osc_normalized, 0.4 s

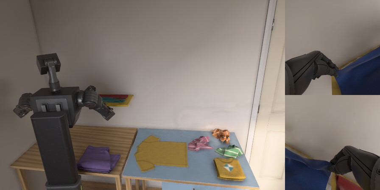R 660 -48 1238, 59 25 -77, 80 -13 58, 0, tips 12 34 105, 17 42 105, 3 39 105, -11 38 102, -23 40 92. L 698 219 1225, 50 -39 -77, -81 11 -58, 0, tips 13 -32 106, 21 -42 106, 7 -43 107, -8 -36 47, -18 -35 43. Base. Camera -1212 -596 1906, 93 2 -36, 1 -100 -5

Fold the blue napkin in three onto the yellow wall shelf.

[-0.115, 0.019, -0.003, -0.014, -0.066, 0.000, 1.00, 0.000, 0.000, 0.000, 0.000, 0.000, 0.000, 0.000, 0.000, 0.000, 0.000, 0.000, 0.000, 0.000, 0.000, 0.000, -0.090, 0.016, -0.010, -0.009, -0.073, 0.030, 0.99, 0.000, 0.000, 0.000, 0.000, 0.000, 0.000, 0.000, 0.000, 0.000, 0.000, 0.000, 0.000, 0.000, 0.000, 0.000, 0.000, 0.000, 0.000]
